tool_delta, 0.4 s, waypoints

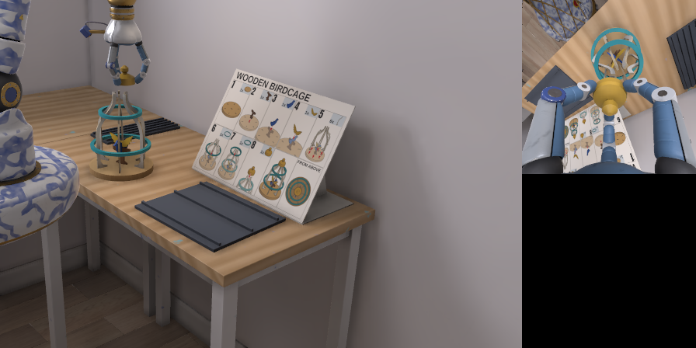R -325 419 1593, 1 100 -1, 38 0 92, 45, tips 0 -29 146, 26 16 146, -28 16 146. Base. Camera 1478, 2 38 92, 100 -6 0

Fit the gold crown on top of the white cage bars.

R522508516500500501485t500522491i474485487m527484487 B500500500
